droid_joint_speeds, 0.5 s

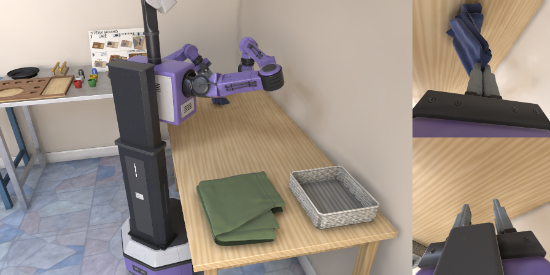R joints 157 78 39 126 -32 -118 -21, 381 -316 202, 0 0 -100, 97 26 0, 45. L joints 62 25 126 100 50 88 79, 526 -44 161, 17 -64 -75, 63 -52 58, 6. Torso joints 668. Base. Camera -1122 -932 815, 76 44 -49, 49 -87 -2

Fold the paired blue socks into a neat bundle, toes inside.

[0.00, 0.00, 0.00, 0.00, 0.00, 0.00, 0.00, 0.52, -0.34, 0.30, 0.08, 0.41, -0.04, -0.25, 0.06, 0.95, 0.000, 0.000, 0.000, 0.000]
